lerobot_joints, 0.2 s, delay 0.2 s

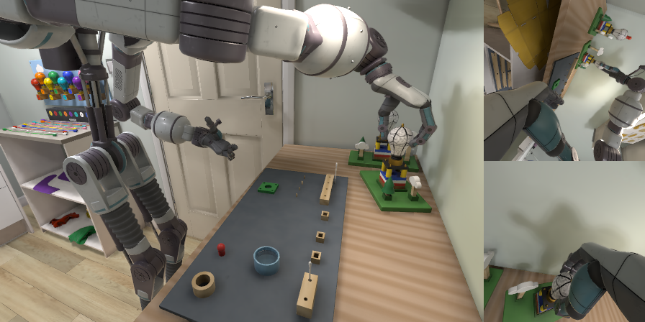R joints 84 8 -90 60 42 -81 93, 870 48 172, 0 2 -100, 84 -55 -1, 52, tips 21 20 153, 33 92 154, 9 93 154. L joints -33 19 0 119 128 -44 40, 318 127 146, 30 -72 62, -69 29 66, 119, tips 21 14 152, 30 -130 154, 6 -130 154. Torso joints 564. Base. Camera 632 -689 415, -26 88 -40, 96 25 -7
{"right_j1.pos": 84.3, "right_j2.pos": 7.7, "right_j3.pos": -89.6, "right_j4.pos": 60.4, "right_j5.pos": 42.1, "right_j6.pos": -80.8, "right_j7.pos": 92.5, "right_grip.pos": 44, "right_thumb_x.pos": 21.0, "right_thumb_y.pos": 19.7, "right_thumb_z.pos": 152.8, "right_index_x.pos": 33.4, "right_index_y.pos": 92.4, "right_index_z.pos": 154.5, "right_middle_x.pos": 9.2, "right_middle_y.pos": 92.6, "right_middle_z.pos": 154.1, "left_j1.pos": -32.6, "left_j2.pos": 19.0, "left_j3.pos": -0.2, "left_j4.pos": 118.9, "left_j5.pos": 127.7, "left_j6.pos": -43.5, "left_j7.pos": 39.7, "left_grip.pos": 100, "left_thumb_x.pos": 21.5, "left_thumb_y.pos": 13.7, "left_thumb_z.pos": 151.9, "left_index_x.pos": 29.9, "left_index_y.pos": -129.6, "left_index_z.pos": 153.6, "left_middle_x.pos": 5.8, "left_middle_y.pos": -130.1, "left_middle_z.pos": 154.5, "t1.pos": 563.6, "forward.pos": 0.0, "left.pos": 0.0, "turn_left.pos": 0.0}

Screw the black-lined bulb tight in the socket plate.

{"right_j1.pos": 83.9, "right_j2.pos": -6.4, "right_j3.pos": -85.9, "right_j4.pos": 36.2, "right_j5.pos": 43.2, "right_j6.pos": -96.5, "right_j7.pos": 113.3, "right_grip.pos": 31, "right_thumb_x.pos": 21.7, "right_thumb_y.pos": 32.2, "right_thumb_z.pos": 151.3, "right_index_x.pos": 32.6, "right_index_y.pos": 86.6, "right_index_z.pos": 153.7, "right_middle_x.pos": 9.1, "right_middle_y.pos": 85.7, "right_middle_z.pos": 152.5, "left_j1.pos": -32.7, "left_j2.pos": 19.0, "left_j3.pos": -0.2, "left_j4.pos": 119.0, "left_j5.pos": 127.6, "left_j6.pos": -43.5, "left_j7.pos": 39.7, "left_grip.pos": 100, "left_thumb_x.pos": 21.5, "left_thumb_y.pos": 13.5, "left_thumb_z.pos": 151.9, "left_index_x.pos": 29.9, "left_index_y.pos": -129.7, "left_index_z.pos": 153.6, "left_middle_x.pos": 5.8, "left_middle_y.pos": -130.2, "left_middle_z.pos": 154.5, "t1.pos": 563.6, "forward.pos": 0.0, "left.pos": -0.1, "turn_left.pos": 0.0}
